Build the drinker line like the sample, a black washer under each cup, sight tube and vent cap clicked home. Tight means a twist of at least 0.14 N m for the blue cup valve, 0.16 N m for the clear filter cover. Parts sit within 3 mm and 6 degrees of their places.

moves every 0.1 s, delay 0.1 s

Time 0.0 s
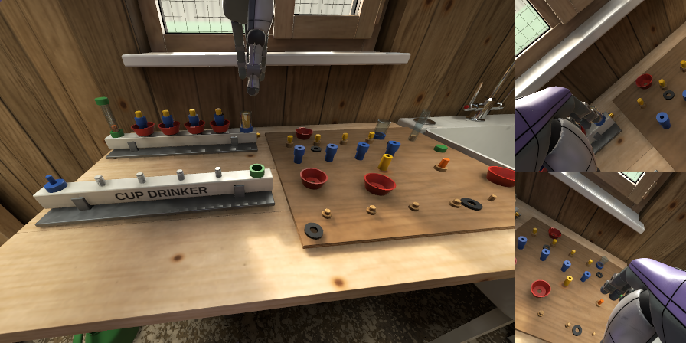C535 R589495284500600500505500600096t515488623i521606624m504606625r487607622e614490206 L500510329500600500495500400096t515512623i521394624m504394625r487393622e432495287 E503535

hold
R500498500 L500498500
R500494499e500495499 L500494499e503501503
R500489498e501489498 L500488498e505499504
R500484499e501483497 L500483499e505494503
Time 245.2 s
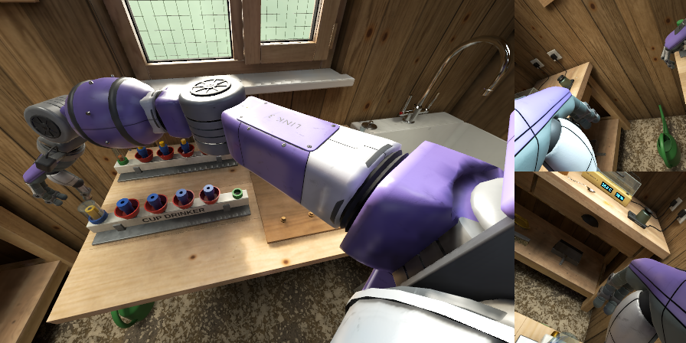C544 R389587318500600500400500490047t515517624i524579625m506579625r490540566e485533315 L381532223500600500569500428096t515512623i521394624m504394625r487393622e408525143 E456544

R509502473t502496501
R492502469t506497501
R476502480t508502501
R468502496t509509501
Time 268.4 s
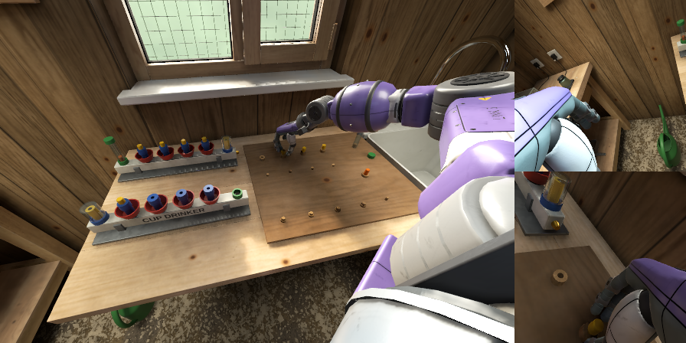C544 R525607391500600500430500572028t515525625i523568626m507568626r490541566e586532321 L381532223500600500569500428096t515512623i521394624m504394625r487393622e408525143 E456544

Rt500504500i500496500m500496500
Rt500506500i500493500m500494500
Rt500506500m500494500
Rt500505500i500493500m500494500
Rt500505500i500493500m500494500
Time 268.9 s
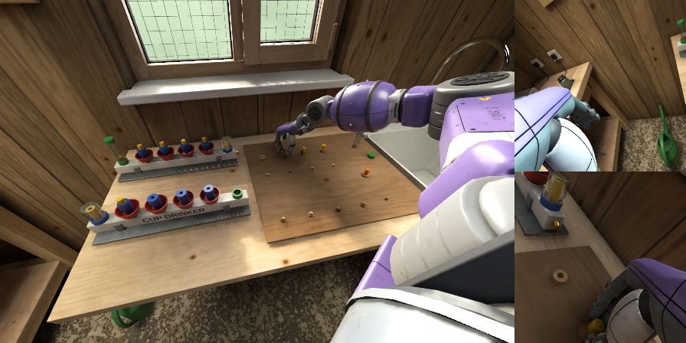C544 R525607391500600500431500572016t515531625i523562626m507562626r490541566e586532321 L381532223500600500569500428096t515512623i521394624m504394625r487393622e408525143 E456544

Rt500505500i500493500m500494500
Rt500505499i500493499m500494499
Rt500501499i500498499
Rt501507498i499496498
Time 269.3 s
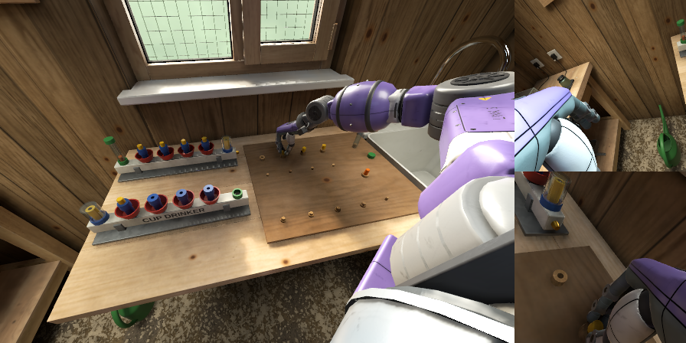C544 R525607391500600500431500572008t515533625i524556626m507557626r490541566e586532321 L381532223500600500569500428096t515512623i521394624m504394625r487393622e408525143 E456544

Rt501512497i499494498m499496498r500500497
R500499500t501513496
R500491500t501510497r500500497
R499482499r500500497
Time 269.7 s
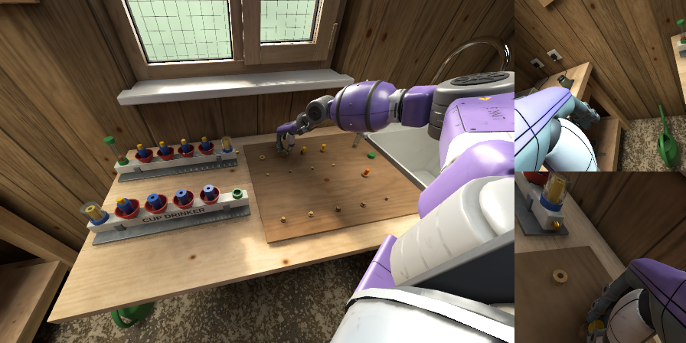C544 R525607391500600500430500572006t515535624i525555626m506557626r490541563e586532321 L381532223500600500569500428096t515512623i521394624m504394625r487393622e408525143 E456544

R494476495m500495497r500500497
R487473490
R476473483r500500497
R466476476
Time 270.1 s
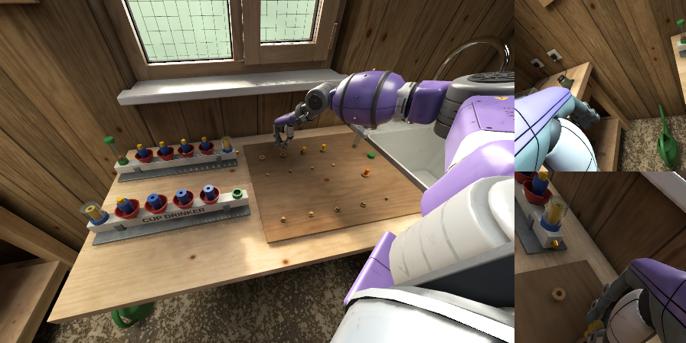C544 R521596388500600500431500572006t515535624i525555626m506556625r490541560e588531319 L381532223500600500569500428096t515512623i521394624m504394625r487393622e408525143 E456544

R461480471t502510497r500501497
R459483469t502511497i498494498m500495498
R458486469t502513496i498493497m500494497
R458487469r500501499e483491512 Le500501500
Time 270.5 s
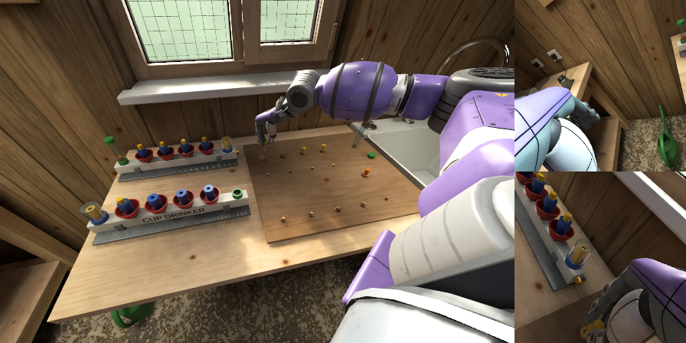C544 R504588376500600501431500572006t515535624i525555626m506556625r490542557e587530320 L381532223500600500569500428096t515512623i521394624m504394625r487393622e408525143 E456544

R458488468499500500500
R457487468
R457491468
R457491468
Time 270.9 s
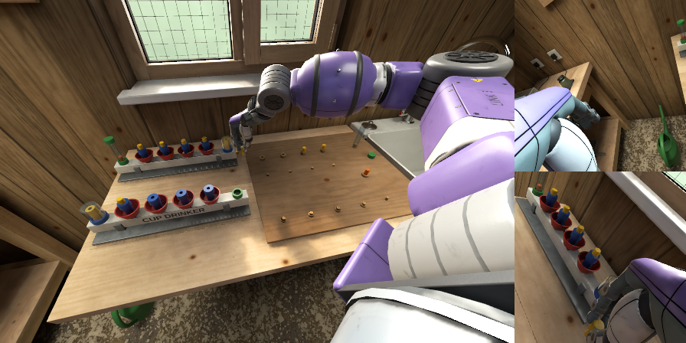C544 R486582362500600500431500572006t515535624i525555626m507556625r490542556e578526326 L381532223500600500569500428096t515512623i521394624m504394625r487393622e408525143 E456544

R456491467e463487516
R456491467e460486514
R456491468e457487512
R458493468e455489510
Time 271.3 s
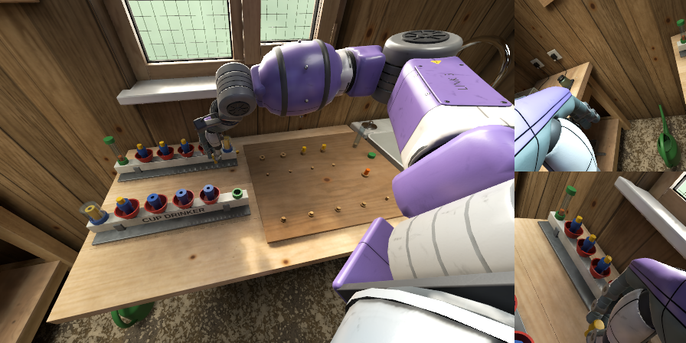C544 R468578347500600500431500572006t515535624i525555626m507556625r490542556e562521333 L381532223500600500569500428096t515512623i521394624m504394625r487393622e408524143 E456544

R457494468e452489507
R457496468e450491504
R456498467e448492501
R459501469
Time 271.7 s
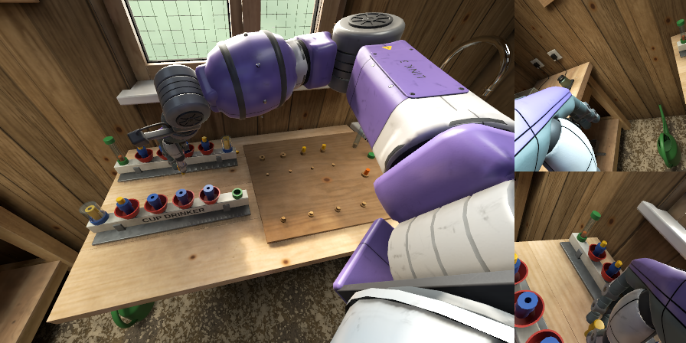C544 R449576334501600500431501572006t515535624i525555626m507556625r490542556e541516336 L381532223500600500569500428096t515512623i521394624m504394625r487393622e408524143 E456544

R462506472500500501500
R471511479
R482513486
R492512494
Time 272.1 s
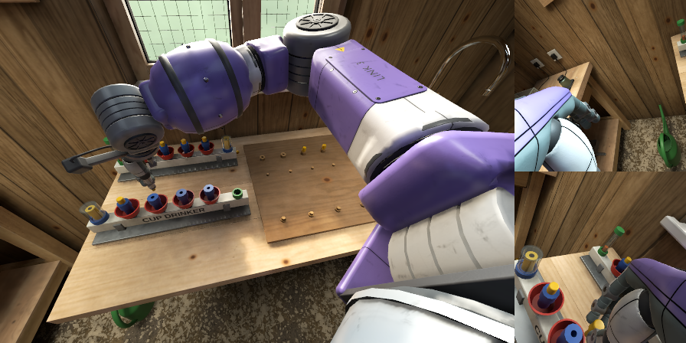C544 R434579323500600499431501572006t515535624i525555626m507556625r490542556e522516334 L381532223500600500569500428096t515512623i521394624m504394625r487393622e408525143 E456544

R498508498
hold
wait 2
R500501501
R500502501
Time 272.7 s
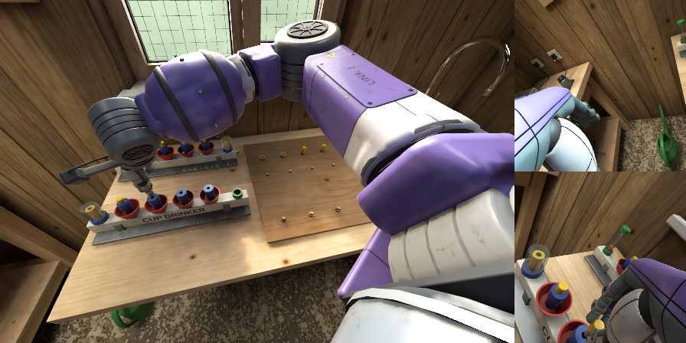C544 R433582322500600499431500572006t515535624i525555626m507556625r490542556e519519334 L381532223500600500569500428096t515512623i521394624m504394625r487393622e408525143 E456544

R499504501
R499505500e497499499
R500505500
R500504500
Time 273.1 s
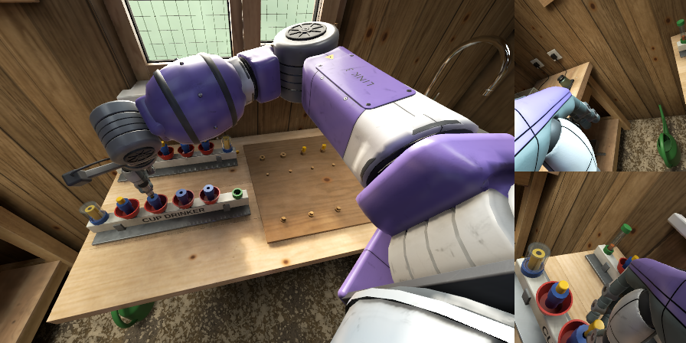C544 R433583322500600499431500572006t515535624i525555626m507556625r490542556e519519334 L381532223500600500569500428096t515512623i521394624m504394625r487393622e408525143 E456544

R500504500
R500505500
R500505500
R500505500t503513496m499495498r499501499
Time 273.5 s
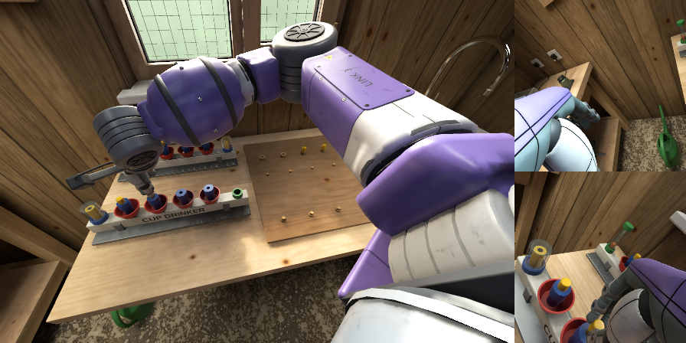C544 R433585322500600500431500572006t515535624i525555626m507556625r490542556e519519334 L381532223500600500569500428096t515512623i521394624m504394625r487393622e408524143 E456544

R500505500
R500505500
R500504500
hold
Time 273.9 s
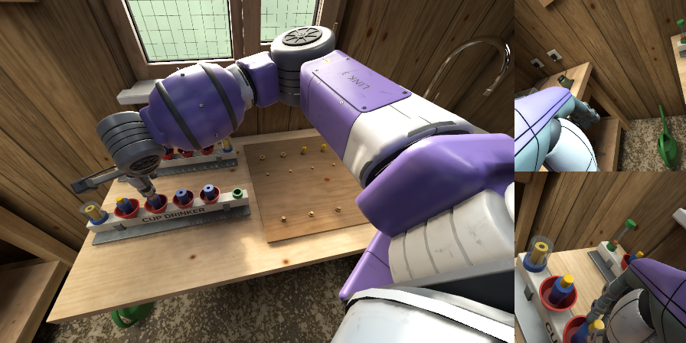C544 R433587322500600499431500572006t515535624i525555626m506556625r489543556e518521334 L381532223500600500569500428096t515512623i521394624m504394625r487393622e408524143 E456544

hold
Rt502510497i498494498m500496498
R500499500t501503499i499498499m500499499
Rt500499500i500501500m500501500
R500498500t500499500i500501500m500501500
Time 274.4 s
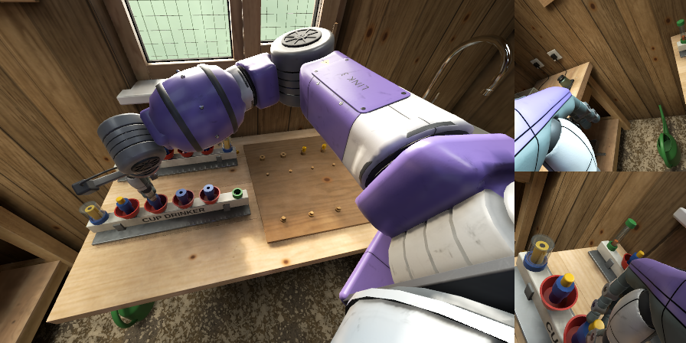C544 R433588322500600499431500572006t515535624i524555626m506556625r489543556e518521334 L381532223500600500569500428096t515512623i521394624m504394625r487393622e408524143 E456544

R500492500t500498500i500502500m500502500
R502486501t500498500i500502500m500503500
R508485505t500494500i500507500m500507500r500499502
R516488510t500492500i500511500m500510500r500499505
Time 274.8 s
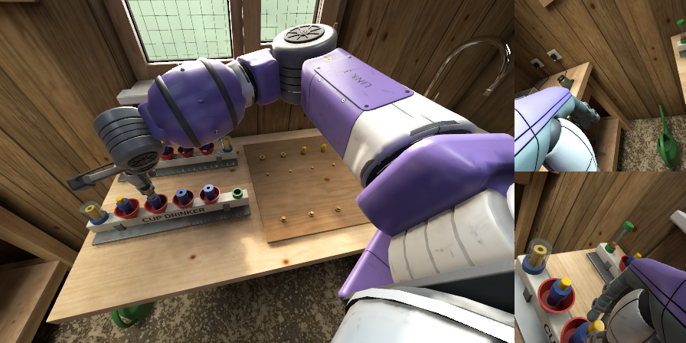C544 R433584322500600500431500572011t515532625i525558626m506559625r489543555e519519334 L381532223500600500569500428096t515512623i521394624m504394625r487393622e408524143 E456544

R527493518t500494500m500508500e532494505
R537498524i499506500r501499505e543497505
R543502528i499502500r501499505e551504504
R547505530e555507501
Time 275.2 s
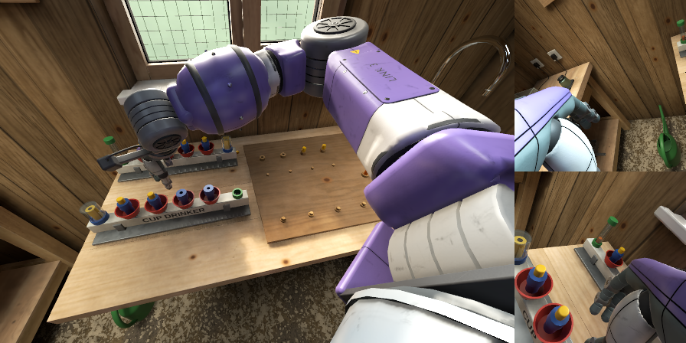C544 R444581329500600500431500572028t515525625i524568626m506568625r489542561e532518336 L381532223500600500569500428096t515512623i521394624m504394625r487393622e408525143 E456544

R547507530r500499504e554508497 Le500499500
R546508530e553509493
R547510531e550509489
R547512529500500499500
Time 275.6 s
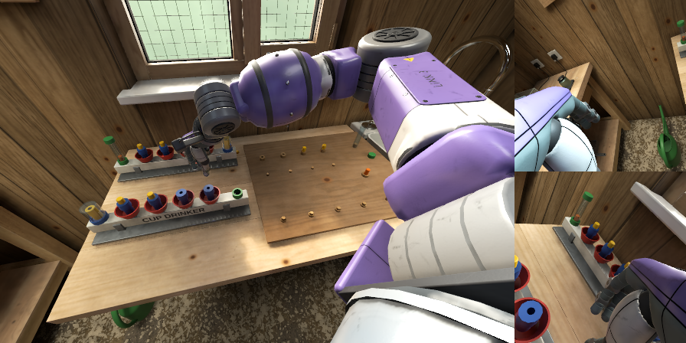C544 R464584342499600500431500572029t515525625i524569626m506569625r490541566e556521334 L381532223500600500569500428096t515512623i521394624m504394625r487393622e408524143 E456544

R547510530
R547512530
R546512531
R546512530
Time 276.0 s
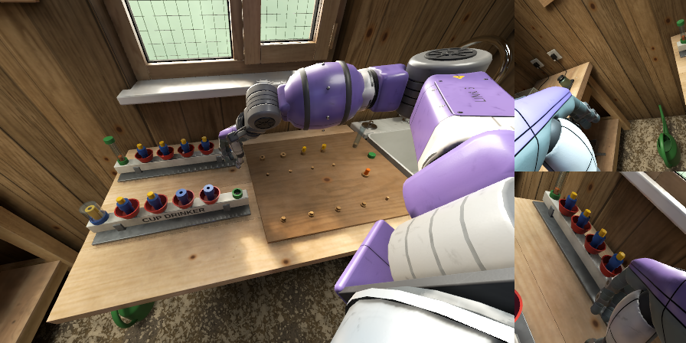C544 R485589355500600500431500572029t515525625i524569626m506569625r490540566e576526327 L381532223500600500569500428096t515512623i521394624m504394625r487393622e408524143 E456544

R547513530
R547513530
R546513530
R545512530
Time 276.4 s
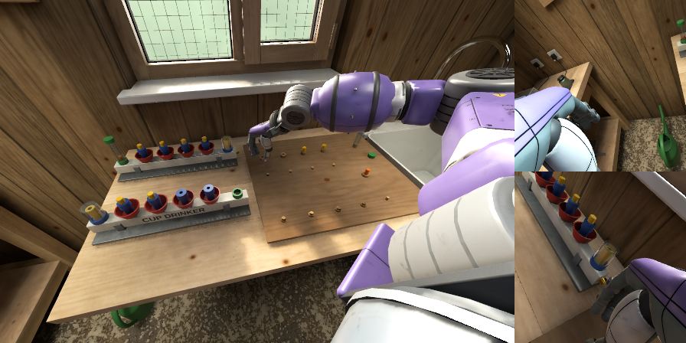C544 R505594368500600500431500572029t515525625i524569626m506569625r490540566e588530319 L381532223500600500569500428096t515512623i521394624m504394625r487393622e408524143 E456544

R546512530
R546511529
R546512529
R546512530
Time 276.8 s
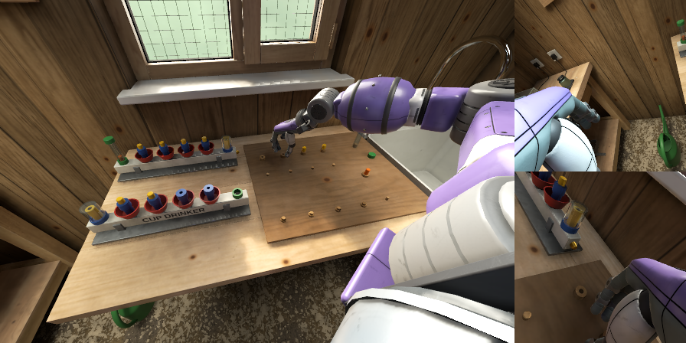C544 R524599381500600500431500572029t515525625i524569626m506569625r490540566e594532314 L381532223500600500569500428096t515512623i521394624m504394625r487393622e408524143 E456544

R542512527
R534511523
R524510516
R515508510
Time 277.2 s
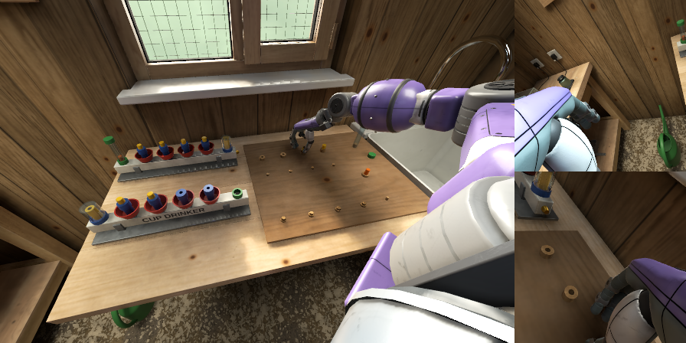C544 R542604393500600500431500572029t515525625i524569626m506569625r490540566e593532315 L381532223500600500569500428096t515512623i521394624m504394625r487393622e408524143 E456544

R507505504
hold
hold
hold
